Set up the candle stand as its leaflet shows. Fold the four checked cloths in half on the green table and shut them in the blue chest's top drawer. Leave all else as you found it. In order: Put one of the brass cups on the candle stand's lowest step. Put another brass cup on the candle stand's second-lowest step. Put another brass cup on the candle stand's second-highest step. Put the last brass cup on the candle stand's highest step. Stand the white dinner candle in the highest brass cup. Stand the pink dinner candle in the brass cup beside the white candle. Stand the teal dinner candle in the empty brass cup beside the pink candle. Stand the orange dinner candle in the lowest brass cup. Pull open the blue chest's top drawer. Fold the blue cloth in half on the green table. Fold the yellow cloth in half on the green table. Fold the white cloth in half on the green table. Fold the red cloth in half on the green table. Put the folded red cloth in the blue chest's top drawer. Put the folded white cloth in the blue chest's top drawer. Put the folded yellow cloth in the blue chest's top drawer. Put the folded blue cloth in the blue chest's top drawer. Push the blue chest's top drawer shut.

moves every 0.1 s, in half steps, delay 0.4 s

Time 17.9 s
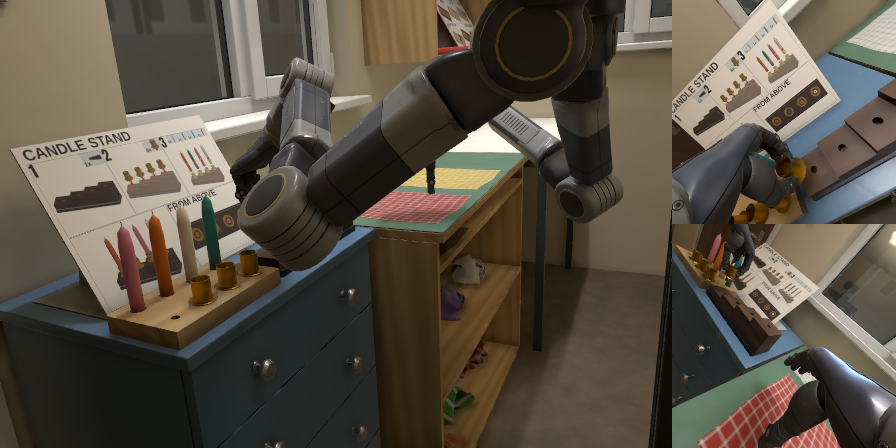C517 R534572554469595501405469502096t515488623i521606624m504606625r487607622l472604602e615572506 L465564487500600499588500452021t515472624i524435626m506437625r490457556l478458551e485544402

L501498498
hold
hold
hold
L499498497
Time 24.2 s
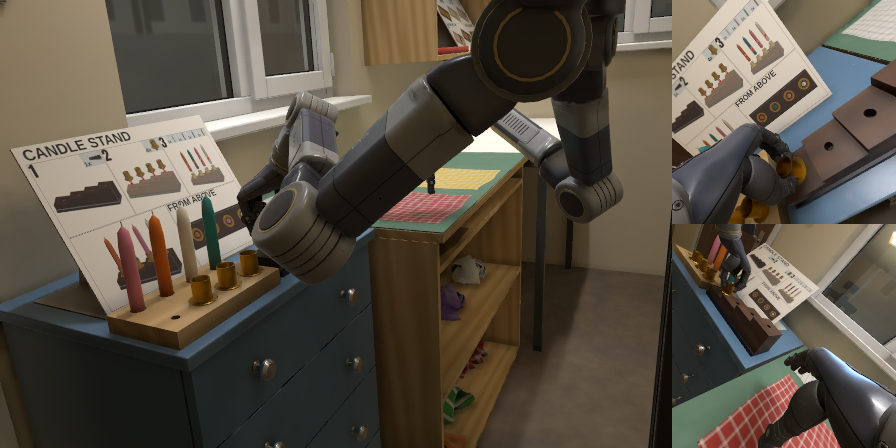C517 R534572554469595501405469501096t515488623i521606624m504606625r487607622l472604602e615572506 L466575489500600500588500452020t515471624i524435626m506437625r490458559l478460554e488548401

L501492498
L501494498
L501496498
hold
hold
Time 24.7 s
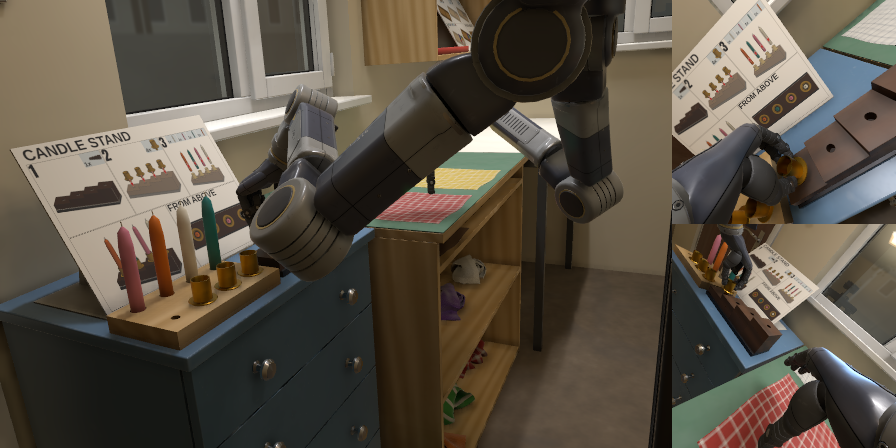C517 R534572554469595501405469501096t515488623i521606624m504606625r487607622l472604602e615572506 L465573489500600500588500452019t515471624i525435626m506439625r490457556l478458551e487548402

hold
L501498498499500502500
L500500496498500504500
L500502496498500505500
L502504496e497496497
L501504498
L501504498
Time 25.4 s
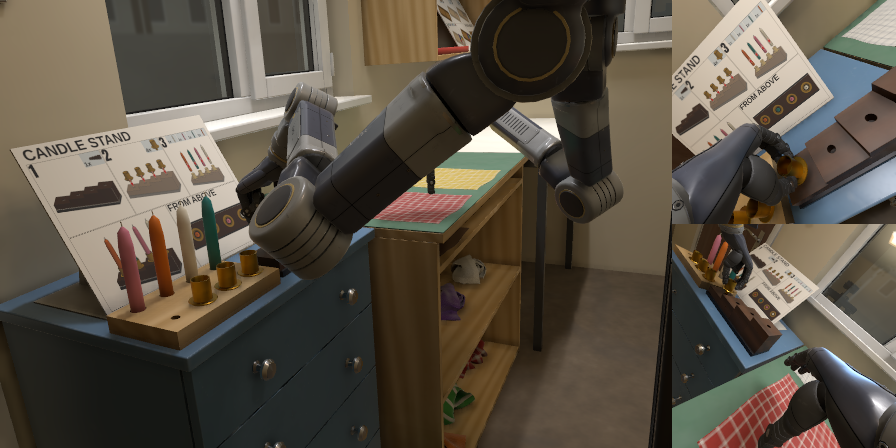C517 R534572554469595501405469501096t515488623i521606624m504606625r487607622l472604602e615572506 L465572489499600499588500452019t515471624i526435626m507439625r490457556l478458551e487547402

L501506498
L501506498
L502506496
L502506496t505469488i495521493r500500499
L501506498
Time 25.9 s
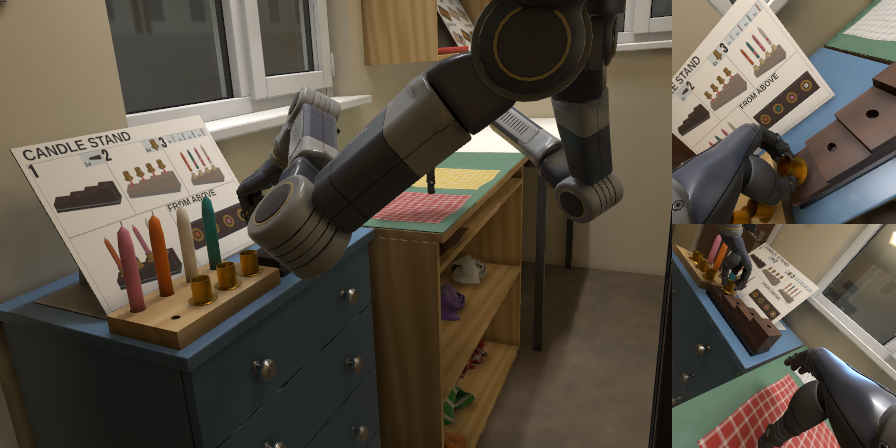C517 R534572554469595501405469501096t515488623i521606624m504606625r487607622l472604602e615572506 L465574489497600498588502452019t515471624i526435626m507439625r490457556l478458551e487547402

L501506498
L503506499
L501506498
L501506498
L501510498
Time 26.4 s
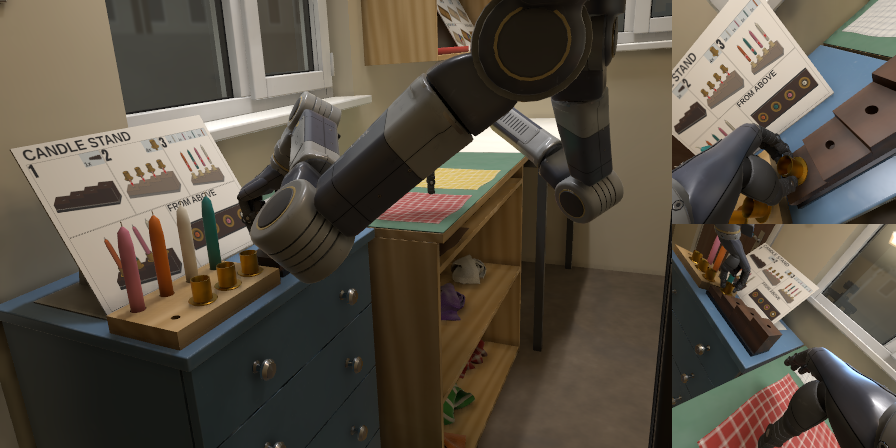C517 R534572554469595501405469501096t515488623i521606624m504606625r487607622l472604602e615572506 L465576489497600498588502452019t516471625i524435626m507439625r490457556l478458551e488548401

L501512498
L501512498t503469488i497521492m499510496
L501514498
hold
hold
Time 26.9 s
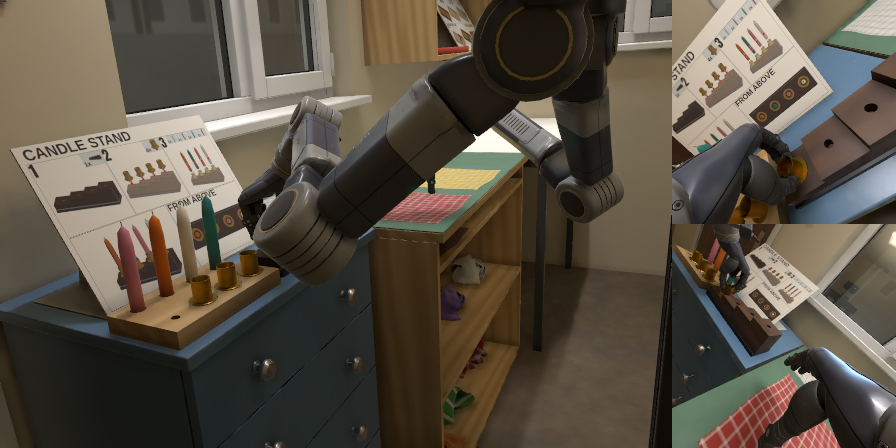C517 R534571554469595501405469501096t515488623i521606624m504606625r487607622l472604602e615572506 L465577489496600499588503452019t517472625i524435626m506440625r490457556l478458551e488549401

hold
L503508499
L503506499m500507497
L503502499
hold
L503500499t504468487
hold
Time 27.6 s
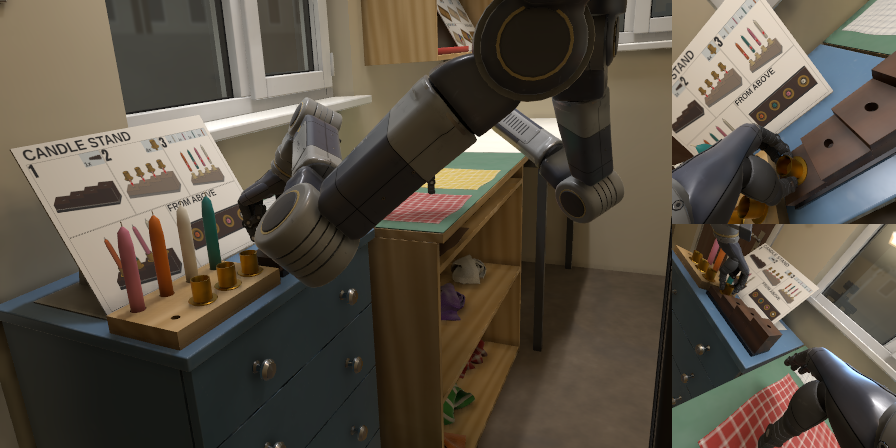C517 R534571554469595501405469501096t515488623i521606624m504606625r487607622l472604602e615572506 L465577489496600499588503452018t516472625i525436626m506441625r490457556l478458551e488549401

hold
Lt504472489i496518493m500506497
Lt503479493i497515495m501502499l501500499
Lt503484496i498513496m501501500
Lt502488497i498511497m501500500
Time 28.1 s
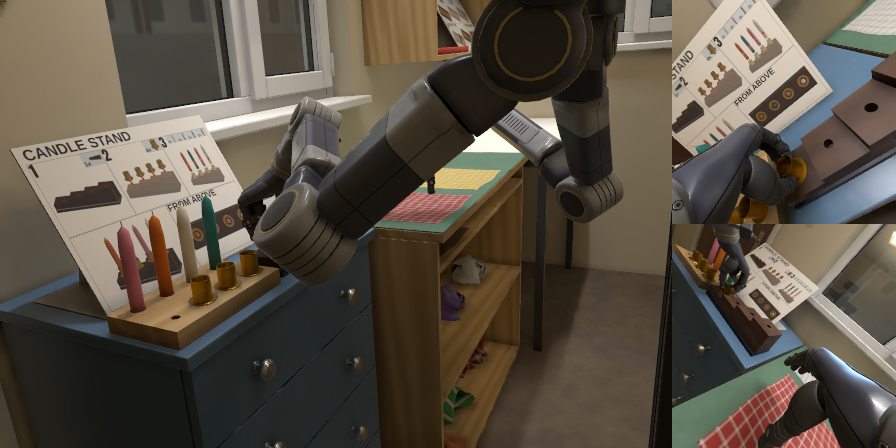C517 R534572554469595501405469501096t515488623i521606624m504606625r487607622l472604602e615572506 L465577489497600498588502452018t515471624i525435626m506441625r490457556l478458551e488549401

L501502498t502490497i498509497
Lt502492498i498508498m500499500
Lt502493498i499507498r500500501l500501501
Lt502494499r500501502l500501502
L502498496i499506499r500501503l501501502
Lt501495499l501501502
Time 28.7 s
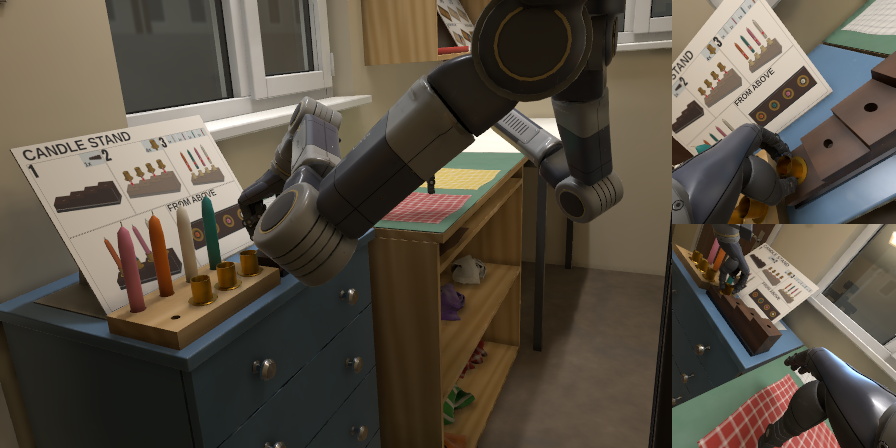C517 R534571554469595501405469501096t515488623i521606624m504606625r487607622l472604602e615572506 L465577489497600498588502452020t515472625i524435626m507439625r490457556l478458550e488549401

L501496498r500501502l501501502
Lr500501502l500500502
L501496498l500500502
L501494498t501495499r500500502
Li499505499
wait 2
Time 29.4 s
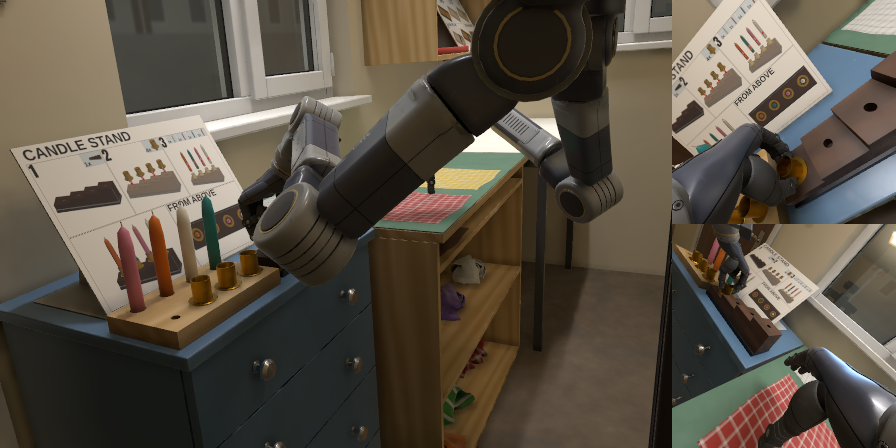C517 R534572554469595501405469502096t515488623i521606624m504606625r487607622l472604602e615572506 L465577489497600498588502452022t515473625i524434626m506437626r490459560l479460554e488549401

Ll501500501
L501496498
L501494498
hold
L501496498
L501496498
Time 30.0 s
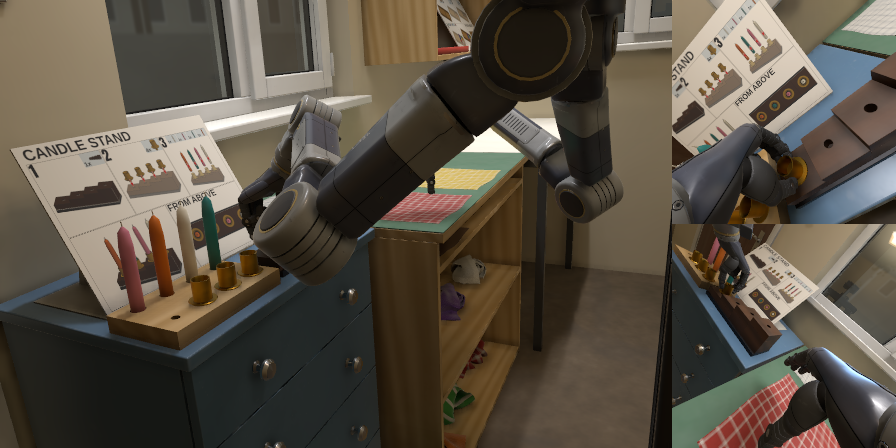C517 R534571554469595501405469501096t515488623i521606624m504606625r487607622l472604602e615572506 L465577489497600498588502452022t515473625i524434626m506437626r490459562l479460556e488549401

hold
hold
Lt500493499i499507498r500500501
L501502498t501488497i499509497m500503499r500500499l500500499
L501506498t502482495i499512496m500506498r500500498l500500498
L501506498t503480494i498512496m500507497r500500497
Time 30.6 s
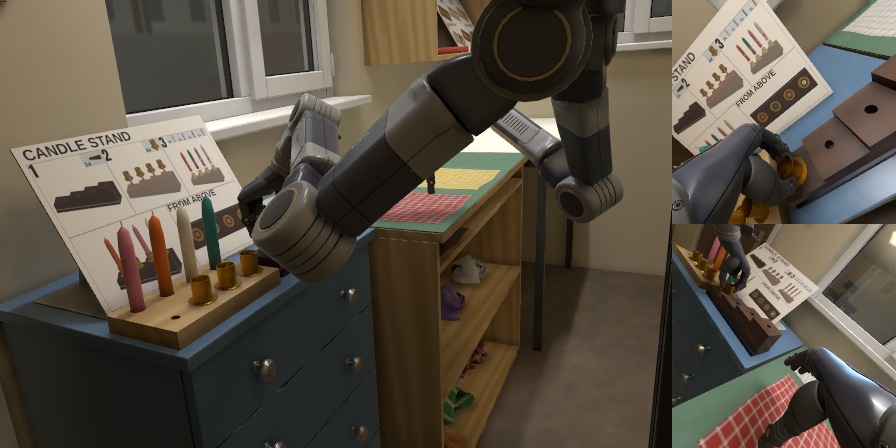C517 R534572554469595501405469501096t515488623i521606624m504606625r487607622l472604602e615572506 L465576489497600498588502452022t515473625i524434626m506437626r490459562l479460556e488548401

L502506496r500500497l500499498
L502508496i498513496m499505498l500499498
L501510498t503482495r500499497l500499498
L501514498
L503518499
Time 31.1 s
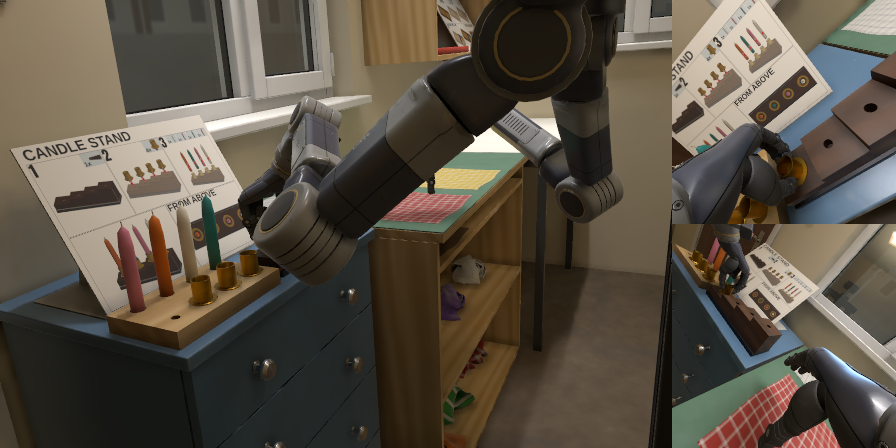C517 R534572554469595501405469501096t515488623i521606624m504606625r487607622l472604602e615572506 L465577489497600498588502452020t515472624i525435626m507439625r490459560l479460555e488549401

L503518499
L503516499t505482495i497513496m500502499r499499499l500499499
L503514499
hold
hold
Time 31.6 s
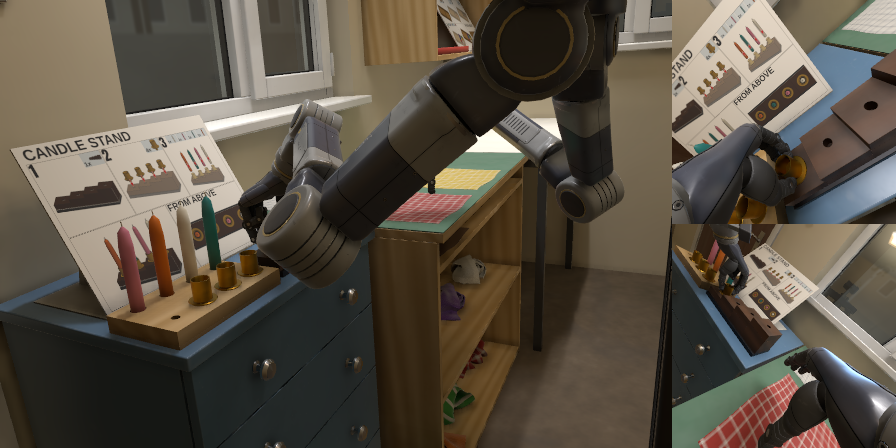C517 R534571554469595501405469501096t515488623i521606624m504606625r487607622l472604602e615572506 L465579489496600499588503452019t514472624i525435626m506440624r490458557l478459552e489550401

L503512499t503491498i499506499m500501500
L503508499t500499500i501500500m500500501
L503504499t500501500i500498500m500498500e496494500
L503502499t500502500i500497500m500497500
Lt500504500i499496500m500496500
Lt501507500i500492500m500490500r500501502l500501502
Lt502512500i499489500m500487501r501503503l500501503
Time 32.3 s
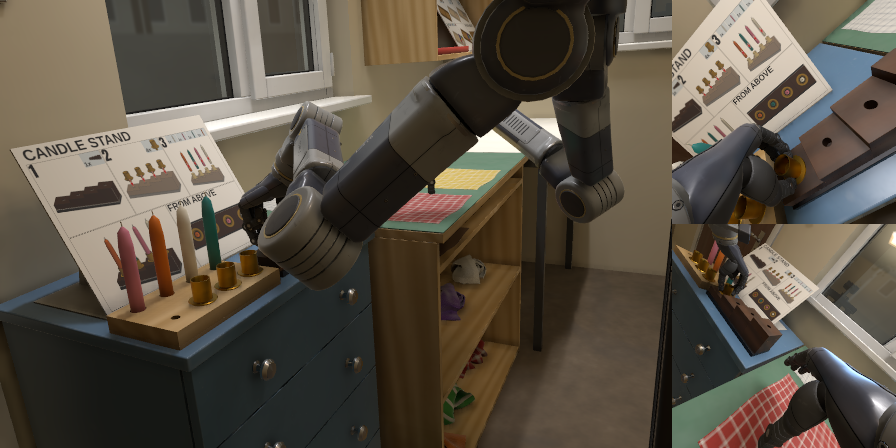C517 R534572554469595501405469501096t515488623i521606624m504606625r487607622l472604602e615572506 L465579489496600499588503452020t513473624i525435626m505440625r489457556l478458551e489550401

L502498496t502507500i499493500m501489501r500502506l501502505
L501488498t501503500r500501504l501501503
L501476498l501502504
L502454496r500500502
L500440491r500500502l501501503
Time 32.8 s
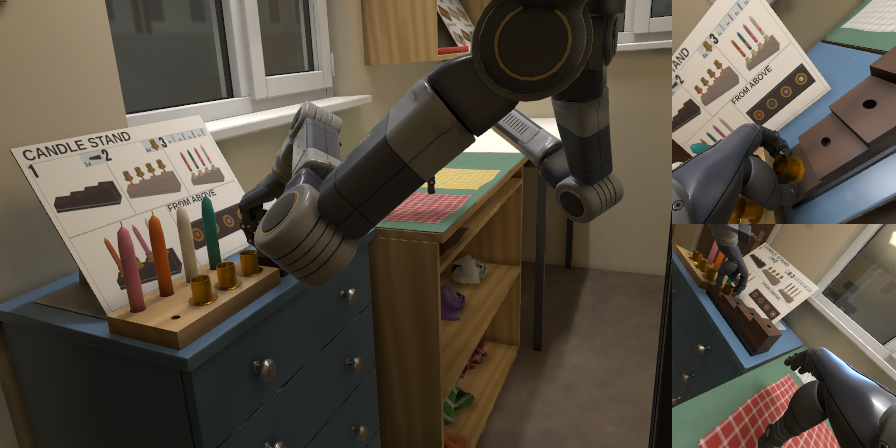C517 R534571554469595501405469502096t515488623i521606624m504606625r487607622l472604602e615572506 L465579489497600498588502452039t514481625i525426626m506429625r490459558l478459553e488549401

L498450469502500496500r500500502
L493468447502500495500r500500502l500500501e492498457
L485486434r500500502
L475494432501500498500
L470500434
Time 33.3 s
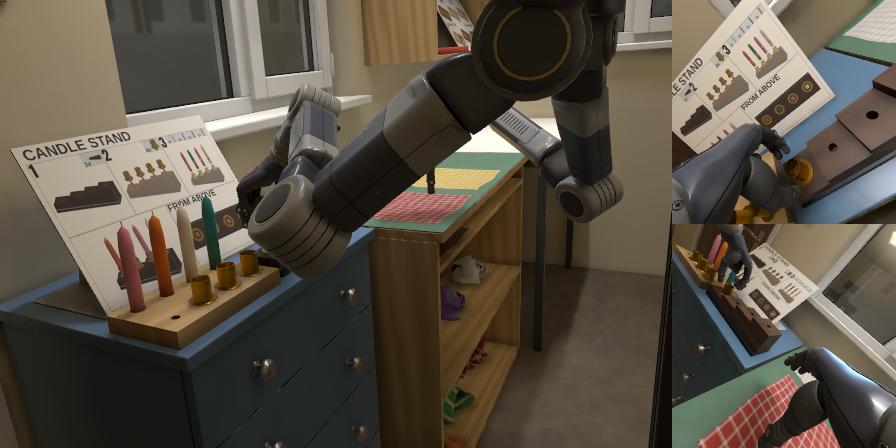C517 R534571554469595501405469501096t515488623i521606624m504606625r487607622l472604602e615572506 L465572489497600498588502452046t515484625i524423626m506423626r490460563l479461558e486546402

L468500438
L468500438e512506448
L466500437e513504447
L467502435
L469502436
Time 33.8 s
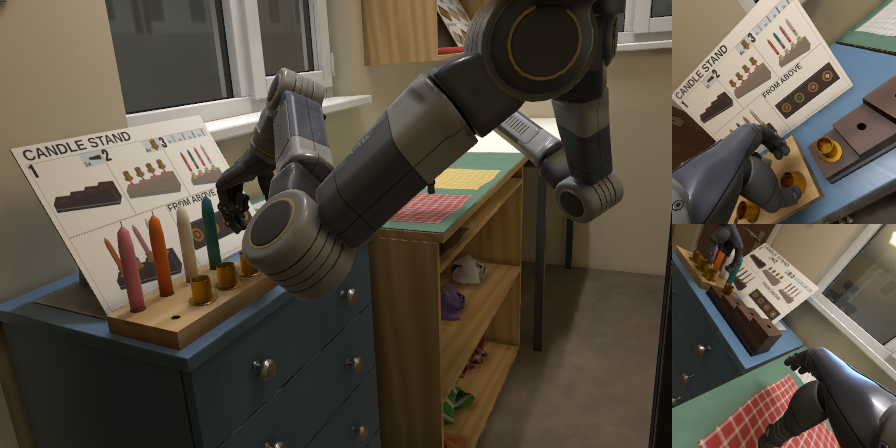C517 R534571554469595501405469501096t515488623i521606624m504606625r487607622l472604602e615572506 L461566474499600500588500452046t515484625i524423626m506423626r490460566l478461560e487549388

L468500438
L468502438
L471516446
L477530457e524510469
L489530475e520510480
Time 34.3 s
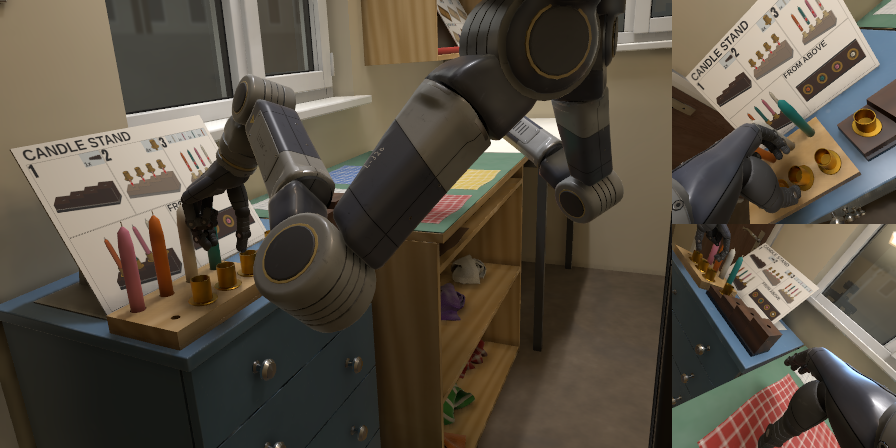C517 R534571554469595501405469501096t515488623i521606624m504606625r487607622l472604602e615572506 L451567455500600500588500452046t515484625i524423626m506423626r490460566l478461560e492551374

L498524490
L503512499
L502502501
hold
hold
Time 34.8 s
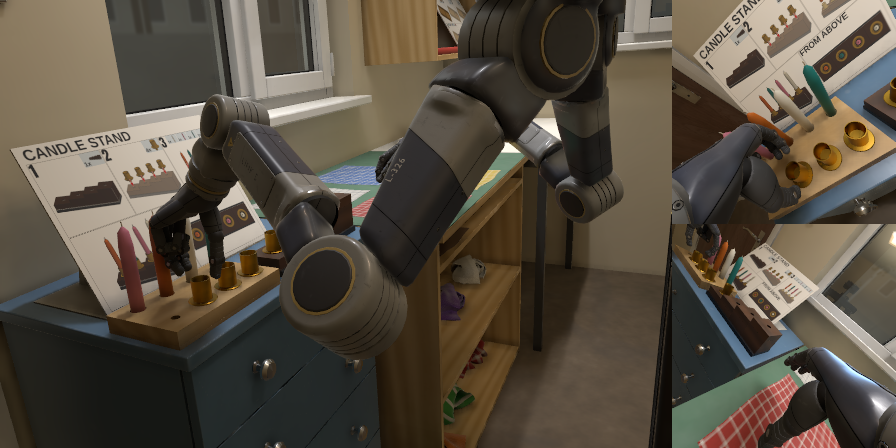C517 R534571554469595501405469501096t515488623i521606624m504606625r487607622l472604602e615572506 L444572442500600500588500452046t515484625i524423626m506423626r490460566l478461560e499554366

L501504498
L501510498
L503516499
L503520499
L503516499
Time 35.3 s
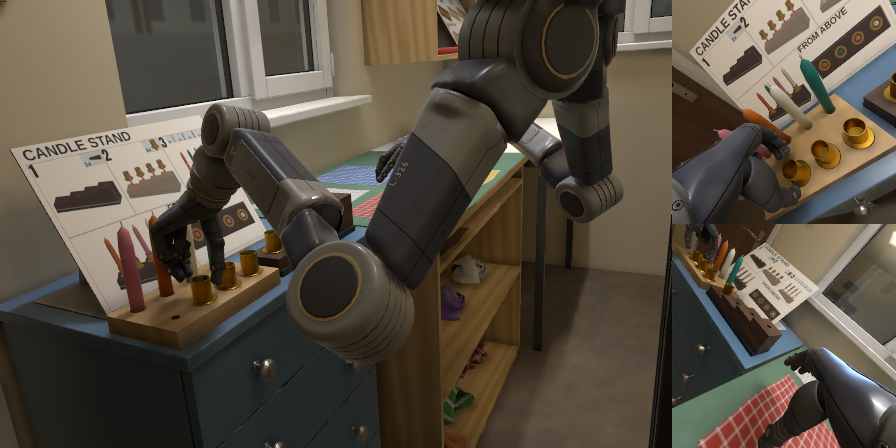C517 R534571554469595501405469501096t515488623i521606624m504606625r487607622l472604602e615572506 L444574442500600500588500452046t515484625i524423626m506423626r490460566l478461560e500555366

L501512498
L501506498
hold
hold
hold
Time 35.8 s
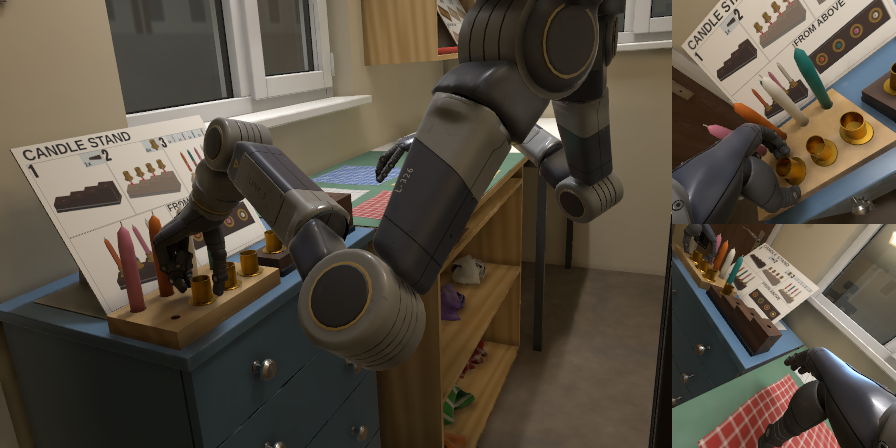C517 R534571554469595501405469501096t515488623i521606624m504606625r487607622l472604602e615572506 L444578442500600500588500452046t515484625i524423626m506423626r490460566l478461560e502557366

hold
L502498501
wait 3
Lt500494500i500506500m500506500
hold
Lt500495500i500506500m500506500
Lt500495500i500506500m500506500
Lt500496500i500506500m500506500
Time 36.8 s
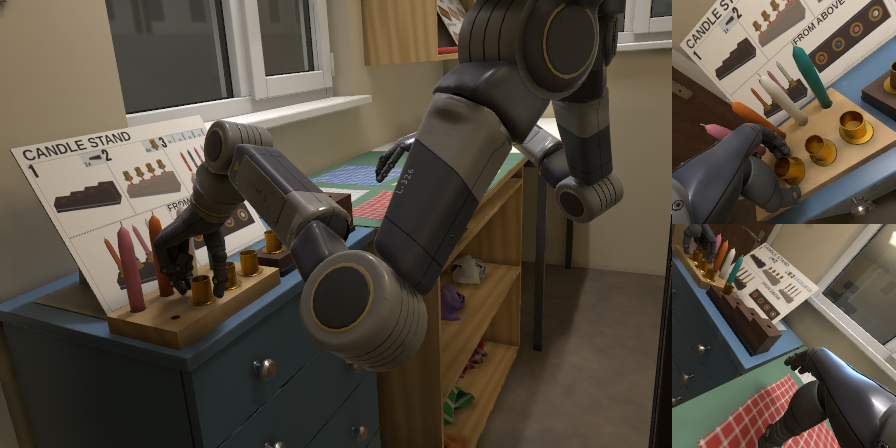C517 R534571554469595501405469501096t515488623i521606624m504606625r487607622l472604602e615572506 L444579443500600499588500452046t515484625i524423626m506423626r490460566l478461560e502557366

Lt500495500i500506500m500506500
Lt500495500i500507500m500501500
Lt500495499i500501499m500500499
Lt500492498i499505498m500505498
Lt501485496i499509497m499510497r500500497l501500497
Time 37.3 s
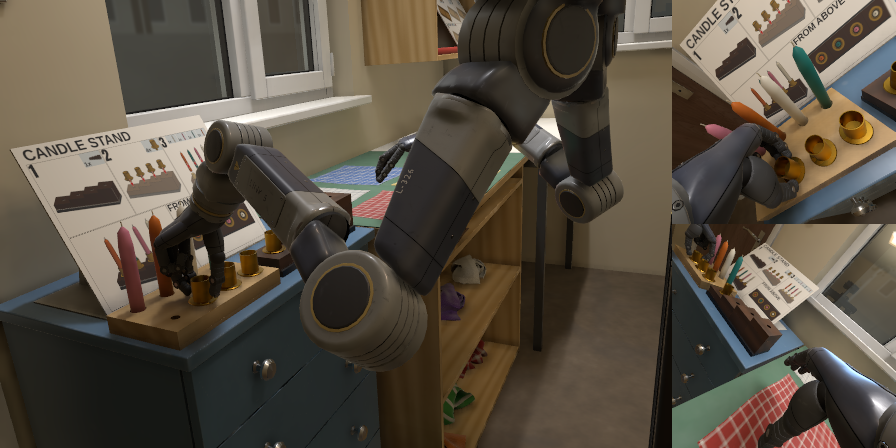C517 R534571554469595501405469501096t515488623i521606624m504606625r487607622l472604602e615572506 L444579443500600500588500452030t515477625i524432626m506432626r490460566l478461560e502557366

Lt502482495i498511497m499511496
Li498511497r500500497
Lt502481494i498511497m500510496r500500497l501499497
Lt502484495i499510497m500508497
Lt501485496m500507498r500500497l500499498
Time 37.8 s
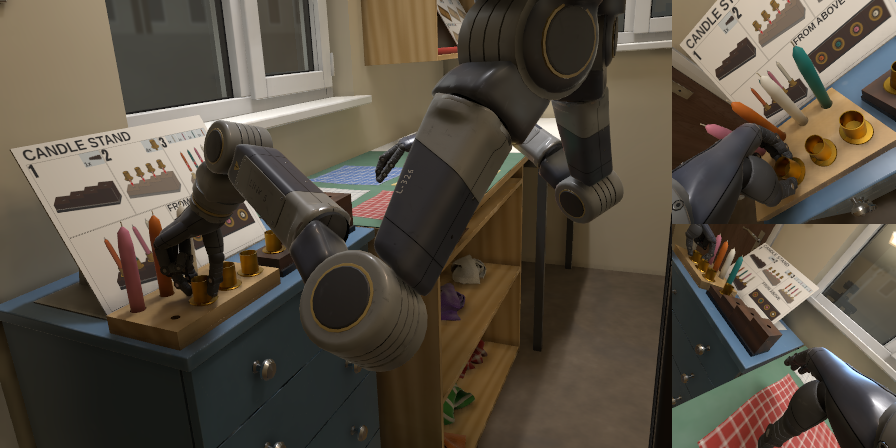C517 R534571554469595501405469501096t515488623i521606624m504606625r487607622l472604602e615572506 L444579443500600499588500452022t515473624i524435625m506436625r490460564l479461558e502557366

Lr500499497l500500498
Ll500500498
hold
L503494499t502485496r500499498l500499498
L503488499
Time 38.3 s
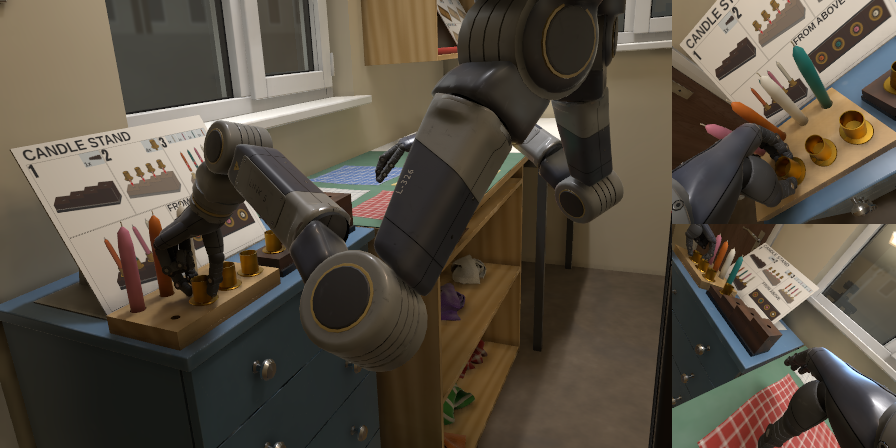C517 R534571554469595501405469501096t515488623i521606624m504606625r487607622l472604602e615572506 L444579443500600500588500452022t515473624i525435625m506436625r490460560l479460554e502557366

L503484499t502484496m500508497l500499499
L503482499t502485496m500507497r499499499l500499499
L503482499t502483495i498511497m500508497
L503484499t502481494i497512496m500509496r500499499
L501486498t502478493i497513496m500510496r500499500
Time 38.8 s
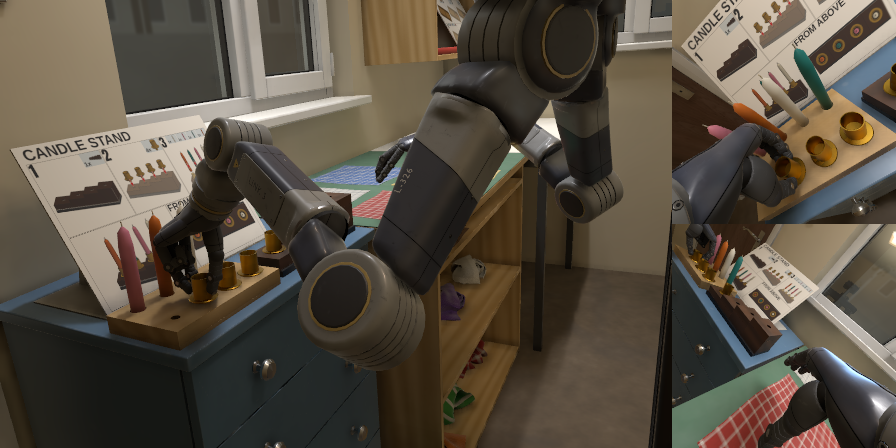C517 R534571554469595501405469501096t515488623i521606624m504606625r487607622l472604602e615572506 L444578443500600500588500452022t515473624i525435625m506436626r490459557l478459551e502557366

L500486500
L500480500
L503464499
L503442499e468468499
L510440513
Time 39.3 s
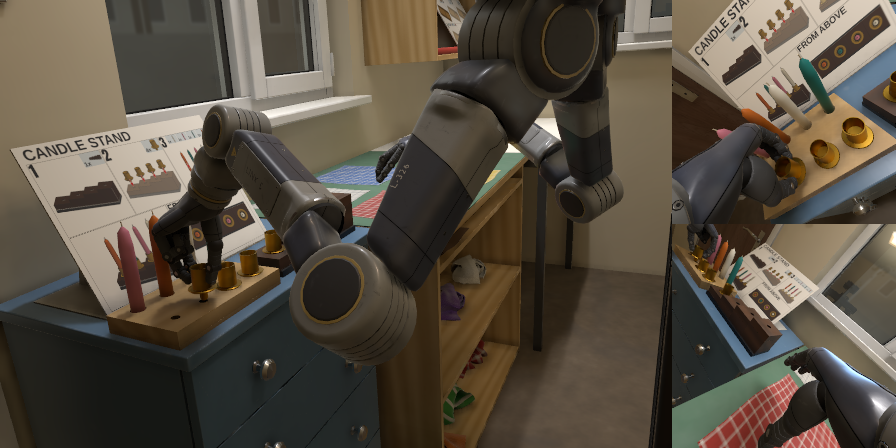C517 R534571554469595501405469501096t515488623i521606624m504606625r487607622l472604602e615572506 L444574443500600499588500452021t515473624i524435625m506437625r490457556l478458550e500555366

L520456535
L530474552
L535488559
L536498562
L536500562e480488546
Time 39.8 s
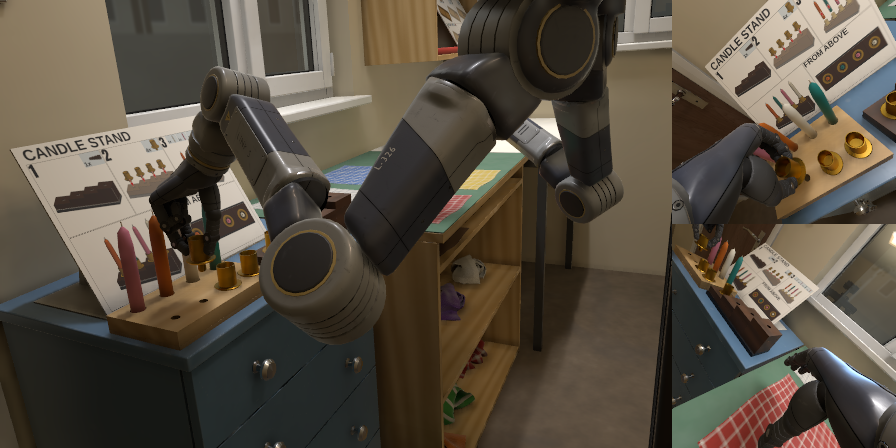C517 R534571554469595501405469501096t515488623i521606624m504606625r487607622l472604602e615572506 L445562445500600500588500452021t515473624i524435625m506437625r490457556l478458550e494550367

L536498562e480486546
L536498562e482488551
L536500562
L536498562
L534498563
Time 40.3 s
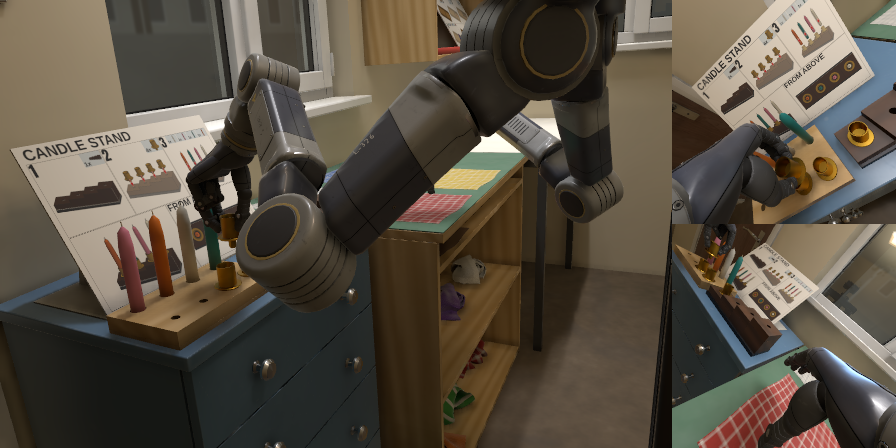C517 R534571554469595501405469501096t515488623i521606624m504606625r487607622l472604602e615572506 L455560462500600499588500452021t515472624i524435625m506437625r490457556l478458550e487547379

L531500564
L526500566e494482559
L523500567e496480559
L524500565e500482559
L527500564e505484559
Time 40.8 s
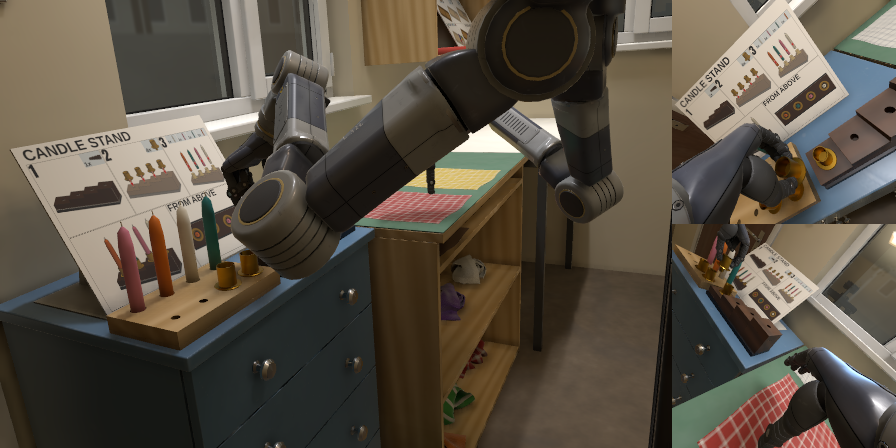C517 R534571554469595501405469501096t515488623i521606624m504606625r487607622l472604602e615572506 L464561480500600499588500452021t515472624i524435625m506437625r490457556l478458550e484544394

L529508559e510490552
L530520552m500508497e514498543
L522526536e514504528
L510526513e509508508
L502518501
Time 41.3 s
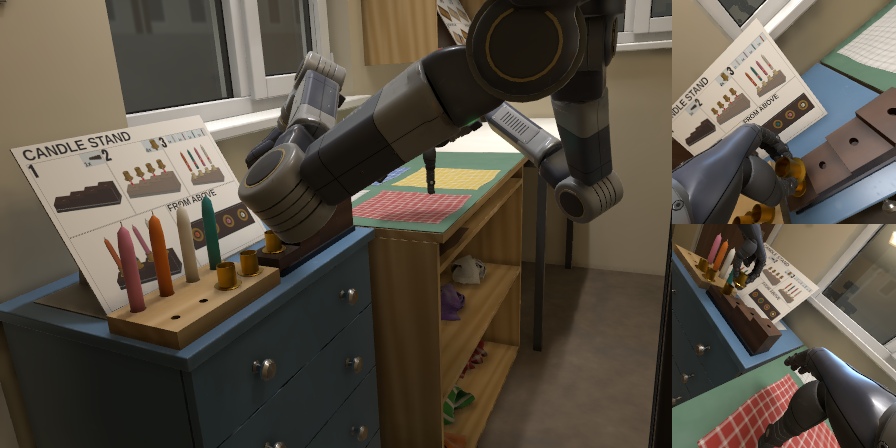C517 R534572554469595501405469502096t515488623i521606624m504606625r487607622l472604602e615572506 L471561498500600499588500452021t515472624i524435625m506437625r490457556l478458550e484539411

hold
hold
hold
L502500496
L502502496
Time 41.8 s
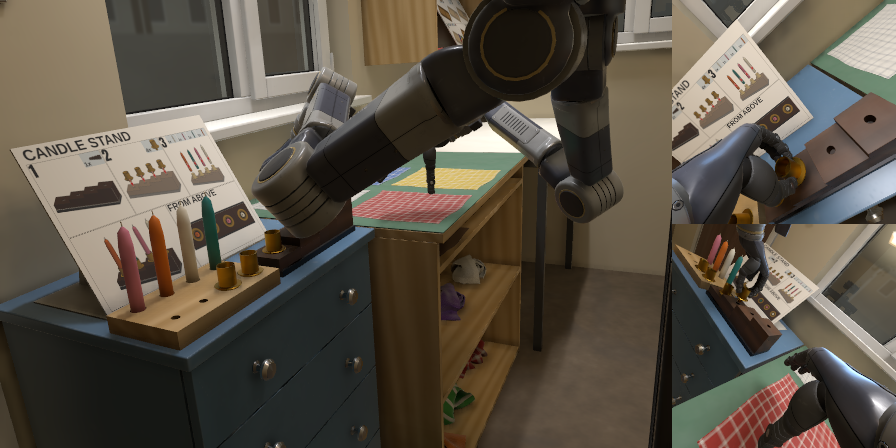C517 R534572554469595501405469501096t515488623i521606624m504606625r487607622l472604602e615572506 L474568505500600499588500452021t515472624i524435626m506437625r490457556l478458550e486540418

L500504496
L499508497
L501510498
L501508498
L501508498
L500508496
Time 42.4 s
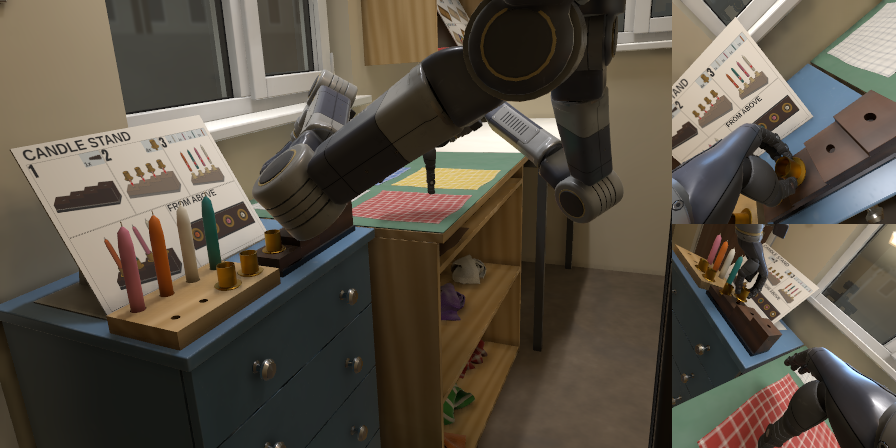C517 R534572554469595501405469502096t515488623i521606624m504606625r487607622l472604602e615572506 L474569505500600499588500452021t515472624i524435626m506437625r490457556l478458550e487540417

L502508496
L501510498
L501510498
L501508498
L502508496
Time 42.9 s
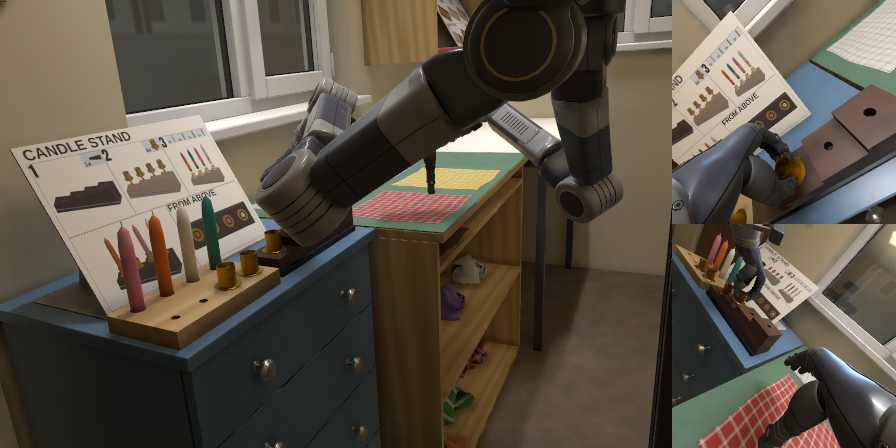C517 R534572554469595501405469502096t515488623i521606624m504606625r487607622l472604602e615572506 L474572505500600499588500452021t515472624i524435626m506437625r490457556l478458550e487542417

L502510496
hold
hold
L501506498t501484495i499510497m500506498
L501504498t500495499i500503499m500502499
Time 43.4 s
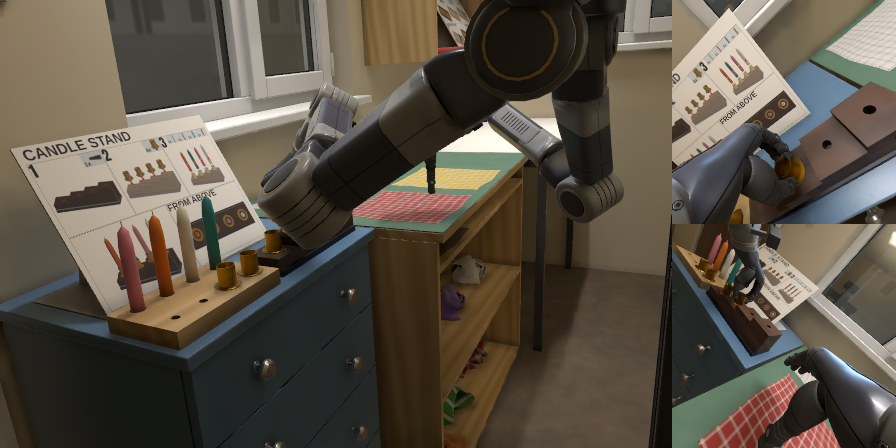C517 R534571554469595501405469501096t515488623i521606624m504606625r487607622l472604602e615572506 L474574505499600500588501452021t515472624i524435625m506437625r490457556l478458550e488543416

L502502496t500501500i500499500m500499500
L502500496t500502500i499497500m500498500
Lt500503500i499497500m500496500
Lt500503500i500496500m500496500
Lt501509500i500490500m500488500r500502503l500501503
L501496498r500502506
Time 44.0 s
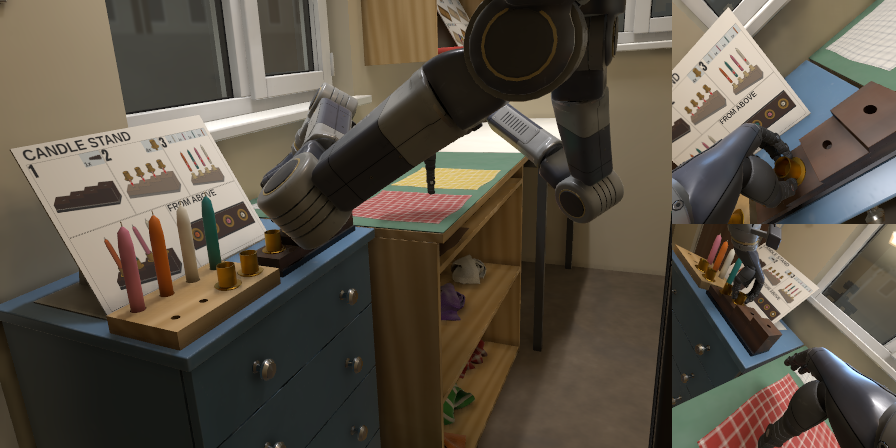C517 R534572554469595501405469502096t515488623i521606624m504606625r487607622l472604602e615572506 L474574505499600500588501452023t514474624i524435625m506437625r490457556l478458550e488543416

L501488498t501505500r500502506l501502506
L502474496r500500502l501501503
L502452496m501499500r500500502
L498438490r500501503l500500502e482470505
L488450467l500500503
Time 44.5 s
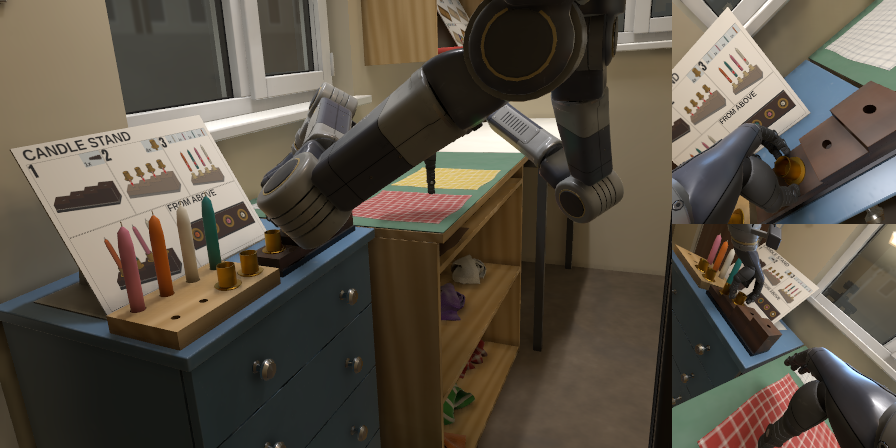C517 R534572554469595501405469502096t515488623i521606624m504606625r487607622l472604602e615572506 L474573505500600499588500452044t515483624i523424625m506424625r490459560l478459553e488543416

L479472443r500500502l500500502
L475490432r500499501l500500502
L474500430
L475504428r500500501e498516436
L474504430l501500500e498514434
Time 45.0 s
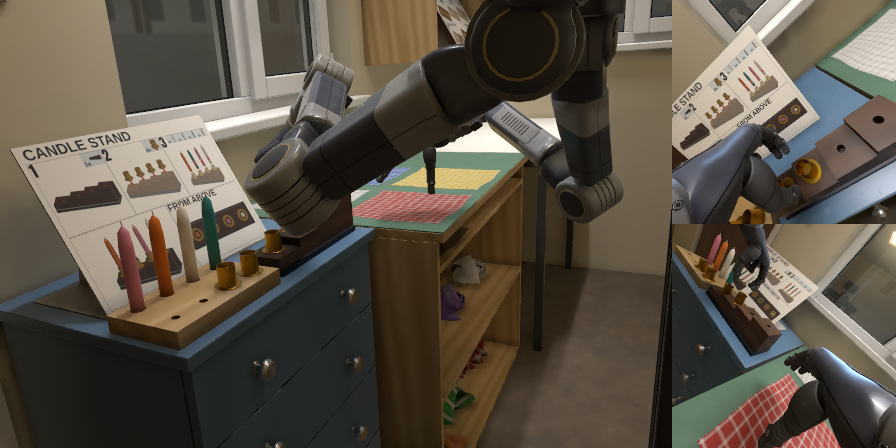C517 R534572554469595500405469502096t515488623i521606624m504606625r487607622l472604602e615572506 L472562500499600500588500452046t515484624i523423625m507422625r490460565l478461558e485538416

L471508431
L468510434
L467510435
L466512433
L466514433e518512440
